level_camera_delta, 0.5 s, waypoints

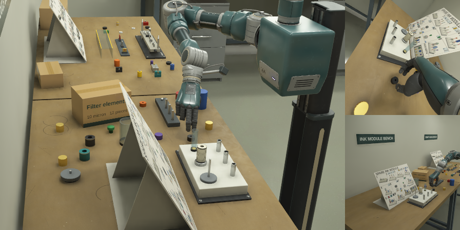R 98 748 1506, -1 100 -1, -13 -1 -99, 32, tips 15 23 125, 24 70 125, 7 70 125, -10 40 65, -22 38 59. Base. Camera 803, 2 43 90, 100 -5 0

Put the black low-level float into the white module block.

R500523499501499500499t500500500i500500500m500500500r500500501l500501501 B500500500
